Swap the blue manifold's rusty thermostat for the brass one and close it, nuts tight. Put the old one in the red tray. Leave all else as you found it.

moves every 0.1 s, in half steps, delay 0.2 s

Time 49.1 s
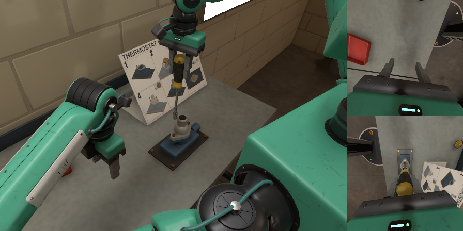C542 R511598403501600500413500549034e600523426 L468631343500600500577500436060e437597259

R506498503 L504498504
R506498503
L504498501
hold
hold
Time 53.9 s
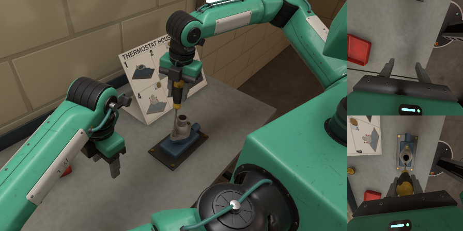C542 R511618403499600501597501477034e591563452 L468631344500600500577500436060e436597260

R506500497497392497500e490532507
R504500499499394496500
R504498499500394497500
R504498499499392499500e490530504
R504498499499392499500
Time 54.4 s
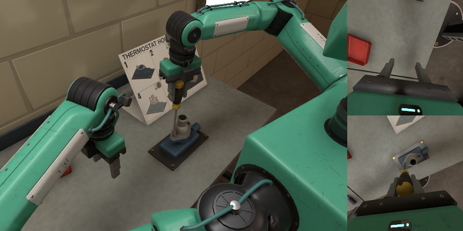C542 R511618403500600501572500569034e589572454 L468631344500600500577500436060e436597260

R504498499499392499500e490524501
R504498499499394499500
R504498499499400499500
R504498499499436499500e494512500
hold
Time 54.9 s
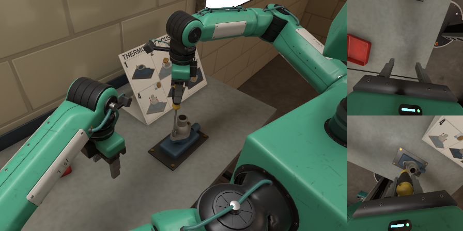C542 R511618403500600501484499599034e587578455 L468631344500600500577500436060e436597260

hold
R503498497499500499500
hold
R504500499499500499518
hold
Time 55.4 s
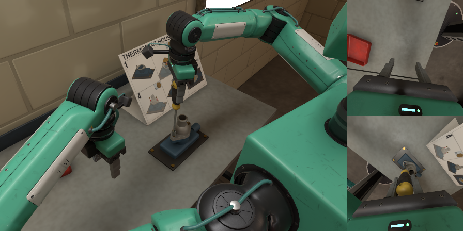C542 R511618403500600501474499597034e587578455 L468631344500600500577500436060e436597260

hold
hold
R503498500500508500500
R503498500500546500500
R503498497501586501500
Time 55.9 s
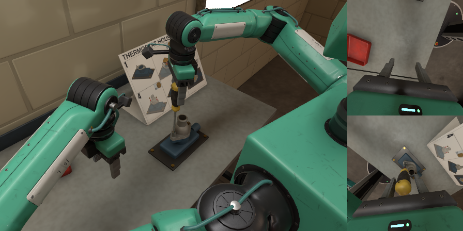C542 R511618403500600501476500597052e587578455 L468631344500600500577500436060e436597260

R504498499501608501500e504476496
R504498499501614501500
R503498500499614501500e507474496
R503498500499612501500
R503498500501614501500
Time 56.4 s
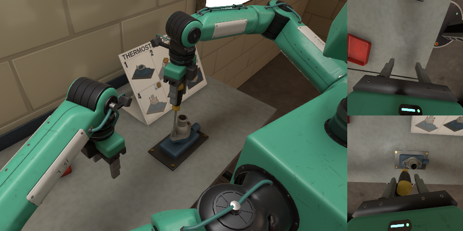C542 R511619403501600501563499578052e588572454 L468631344500600500577500436060e436597260

R503498500501612501500e504472493
R503498500501612501500
R503496500500612500500e506468491
R504498499499612501500
R503498500500612503500e506468489
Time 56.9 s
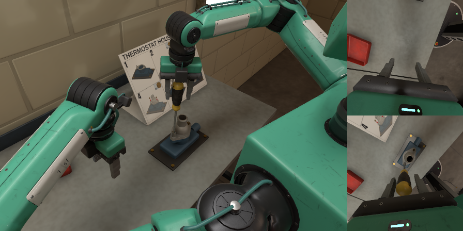C542 R511619403501600501599499485052e590565452 L468631344500600500577500436060e436597260

R503498500501612501500
R503496500500612500500e503468486
R503498500500612500500
R503498500501612501500e506464483
R504498499500612503500
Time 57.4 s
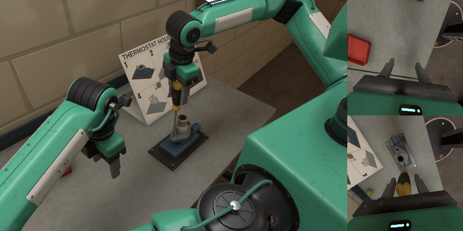C542 R511618403501600501538500408052e592556449 L468631344500600500577500436060e436597260

R504496499499612501500e506462480
R503498500500612500500
R503498500501612501500e500460475
R503498500500612503500
R503496500500612503500e503460472
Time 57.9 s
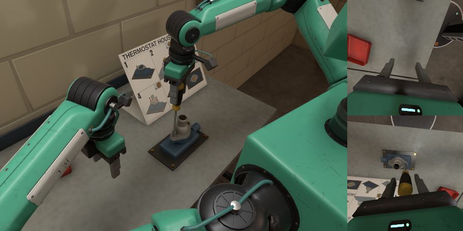C542 R511618403501600501440501420052e593545443 L468631344500600500577500436060e436597260

R503498500499612501500
R504498499500612500500e498456462
R504498499500614500500
R503496500501612501500e498456456
R503498500500612503500
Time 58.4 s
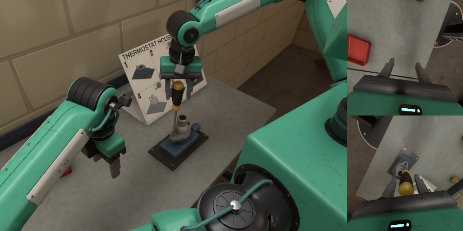C542 R511618403501600500401501510052e594534434 L468631344500600500577500436060e436597260

R503498500500606503500e497460452
R503498500500566500500
R503496500500524500500
R503498500
R503498500501500501460
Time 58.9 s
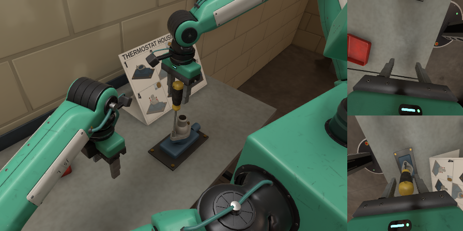C542 R511618403501600500431500573052e594526425 L468631344500600500577500436060e436597260

R504498499501500501460
R504498499500500500460
R503498500500500500490
R503498500500492500490
R504500499500454500490
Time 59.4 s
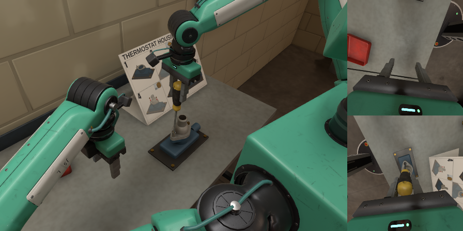C542 R511618403500600501432500573033e594526425 L468631344500600500577500436060e436597260

R504500499499412499500e497538542
R503500500499392499500
R504500499497388497500
R504500499497388497500e494552545
R504500499497388497500
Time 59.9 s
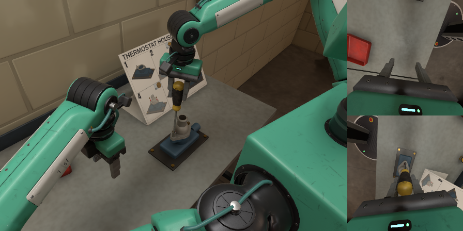C542 R511618403500600502400500507033e594534435 L468631344500600500577500436060e436597260

R506500497500388497500e493548535
R504500499500388497500
R504500499500388497500e490544527
R504500499499388496500
R504500499500388497500e490542524
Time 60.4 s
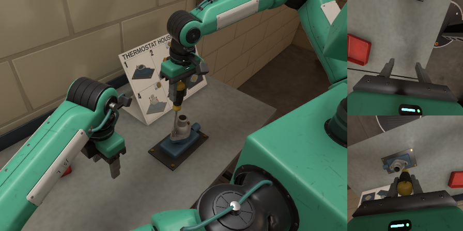C542 R511618403500600501443501418033e594546444 L468631344500600500577500436060e436597260

R504500499499388499500
R504500499499388499500e492542520
R503500497497388497500
R503500497499388496500e489538514
R503500497497386497500
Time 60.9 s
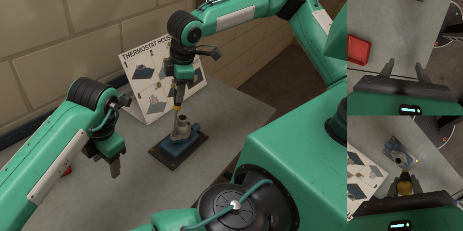C542 R511618403500600501540502408033e592556449 L468631344500600500577500436060e436597260

R506500497497388497500e492536511
R506500497497386497500
R506502497500388497500e490536510
R504502499500386497500
R504502499499386496500e490530507
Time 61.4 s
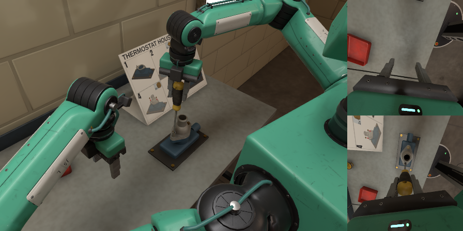C542 R511618403499600501599501488033e590565453 L468631344500600500577500436060e436597260

R504502499499386496500
R504502499500388497500
R504502499500388497500e490530504
R504502499500388497500
R504502499500388497500e492526503
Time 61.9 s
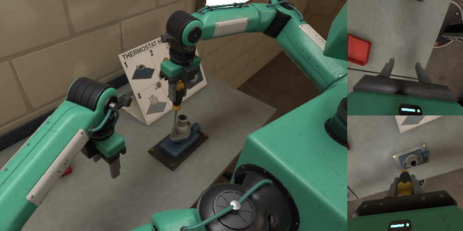C542 R511618403499600501561500579033e588573454 L468631344500600500577500436060e436597260

R504502499500388497500
R504502499499394496500e493522501
R504502499500434497500
R504502499499476499500
R504502499499496499500
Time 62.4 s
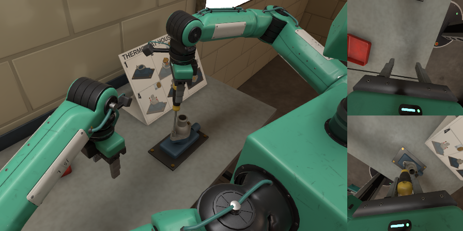C542 R511618403500600501476499597033e587578455 L468631344500600500577500436060e436597260

hold
R504502499499500499519
hold
hold
hold
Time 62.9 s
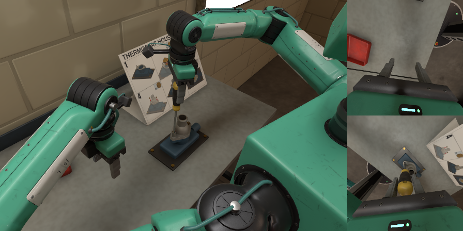C542 R511619403500600501473499596052e587579455 L468631344500600500577500436060e436597260

R503496497500508500500
R503496497500546500500
R503498500500588500500
R503498500501610501500e504474496
R503498500501614501500
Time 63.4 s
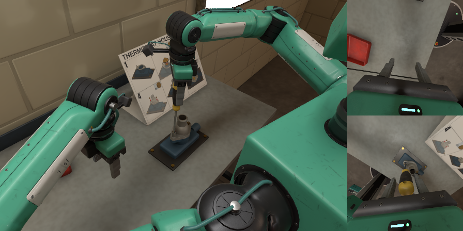C542 R511618403500600500506500600052e587578455 L468631344500600500577500436060e436597260

R504498499501612501500
R503500500500614500500e504478496
R503498500499614501500
R503498500500612503500e507470493
R504498499501612501500
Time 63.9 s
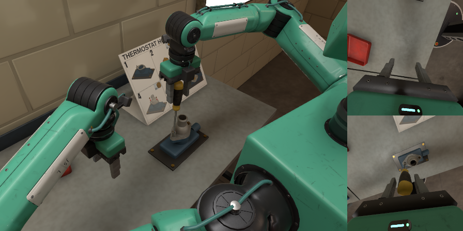C542 R511618403501600500589499545052e589571454 L468631344500600500577500436060e436597260

R503496500500612500500e504468490
R503498500500612500500
R503498500501614501500
R504500499501614501500e506468489
R503498500500614503500
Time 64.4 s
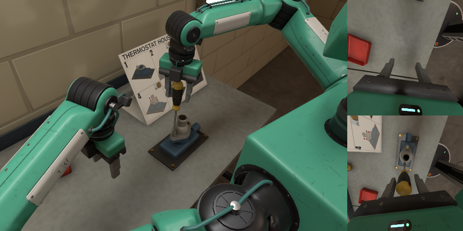C542 R511618403501600501585500447052e591562452 L468631344500600500577500436060e436597260

R503496500499612501500e506466486
R503498500499612501500
R503498500500612500500e504464482
R504498499500612500500
R503496500501612501500e503460477
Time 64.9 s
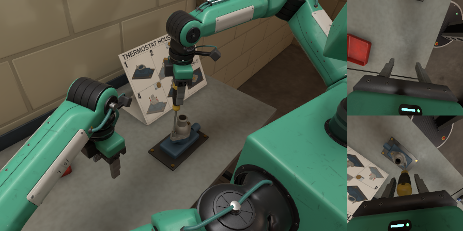C542 R511619403501600500497500400052e592553448 L468631344500600500577500436060e436597260

R504498499501612501500
R504498499500612503500e503460475
R503498500499612501500
R503496500499612501500e501458467
R503498500501614501500
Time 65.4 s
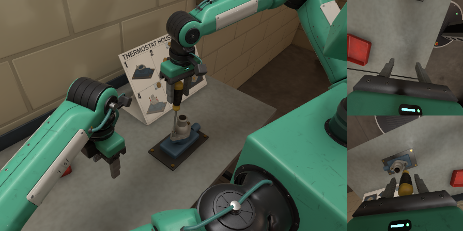C542 R511618403500600501413501451052e594542441 L468631344500600500577500436060e436597260

R503498500501614501500e500456460
R503498500499604501500
R503498500499568501500
hold
hold
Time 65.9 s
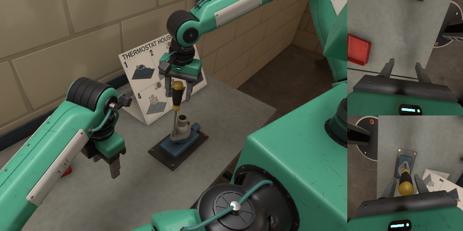C542 R511618403500600500408500539052e594532432 L468631344500600500577500436060e436597260

R503498500500500500460
R504498499500500500460
R504498499501500501460
R504498499501500501490
R503498500500492500490
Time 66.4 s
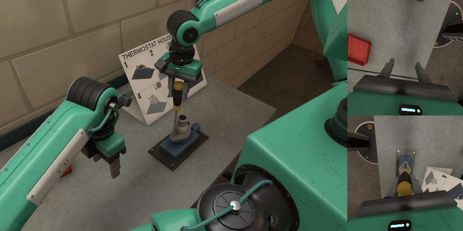C542 R511618403500600500409500541033e594532432 L468631344500600500577500436060e436597260

R503498500500454500490e496518516
R503498500500412500500
R503498500499390499500e494546540
R503500500499388499500
R504500499499388499500e493548535
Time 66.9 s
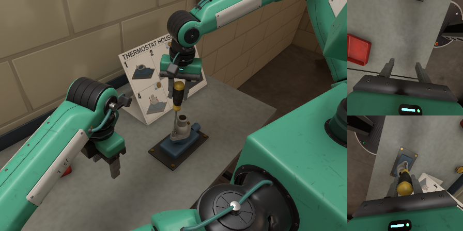C542 R511618403500600501401500488033e594537437 L468631344500600500577500436060e436597260

R503500497499388499500
R503500497499388499500e492546528
R504500499499388499500
R504500499499386499500e492544523
R504500499497388497500
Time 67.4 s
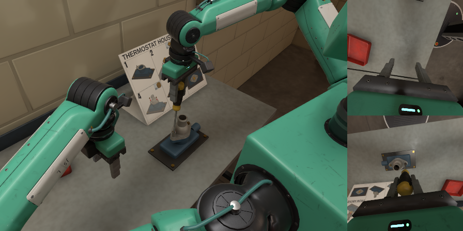C542 R511618403500600501459501409033e593549446 L468631344500600500577500436060e436597260

R504500499499388496500e490542518
R503500497500388497500
R504500496499388499500e490538516
R506500497499388499500
R504500499497386497500e490538513
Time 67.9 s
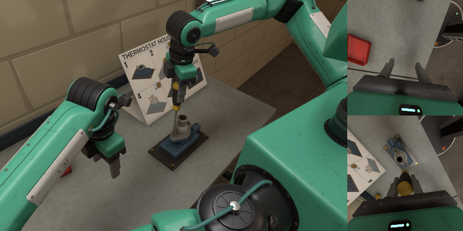C542 R511618403500600502558501418033e591559450 L468631344500600500577500436060e436597260

R504500499499386496500
R504500499499388496500e489536509
R506500497499388496500
R506500497499386496500e490532507
R506500497499386496500
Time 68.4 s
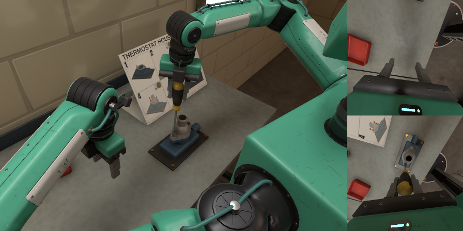C542 R511618403499600502600501508033e590568453 L468631344500600500577500436060e436597260

R506500497499386496500e490528504
R506500497499388496500
R504500499499388496500
R506500500499388496500e490526501
R506500500500386497500
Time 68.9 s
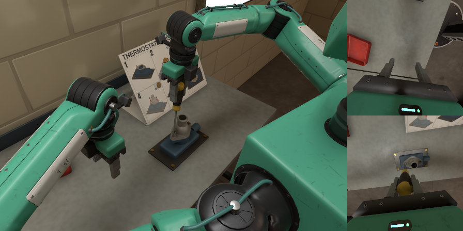C542 R511618403499600501544499590033e588575455 L468631344500600500577500436060e436597260

R504500499500394497500
R504500499500432497500e494510500
hold
hold
hold
